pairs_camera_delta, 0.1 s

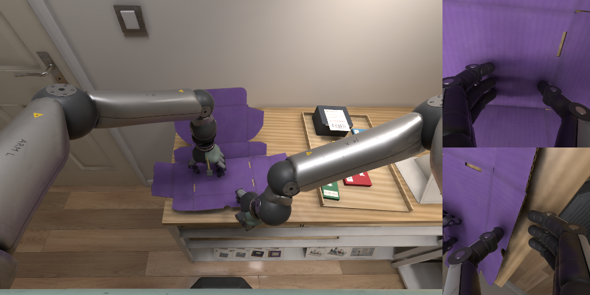R 72 197 696, -18 27 94, 42 89 -18, 34, tips 0 -27 145, 23 25 147, 0 25 147, -23 25 146. L -48 82 795, 1 61 80, -100 8 -5, 59, tips 0 40 145, 23 -38 147, 0 -37 147, -23 -37 147. Base. Head 0 53. Camera 1503, 0 -61 -80

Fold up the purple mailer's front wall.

R: position x=-2 y=-16 z=+8 rotation rx=-0.8 ry=+0.2 rz=-0.1 thumb thumb_x=+0 thumb_y=+0 thumb_z=+0 index index_x=+0 index_y=+0 index_z=+0 middle middle_x=+0 middle_y=+0 middle_z=+0 ring ring_x=+0 ring_y=+0 ring_z=+0 | L: position x=-1 y=+6 z=+8 rotation rx=-0.4 ry=-0.8 rz=+0.6 grip=+4 thumb thumb_x=+0 thumb_y=+0 thumb_z=+0 index index_x=+0 index_y=-2 index_z=+0 middle middle_x=+0 middle_y=-5 middle_z=+1 ring ring_x=+0 ring_y=-5 ring_z=+1 | base forward=+0 left=+0 turn_left=+0.0 | head pan=+0.2 tilt=+0.0
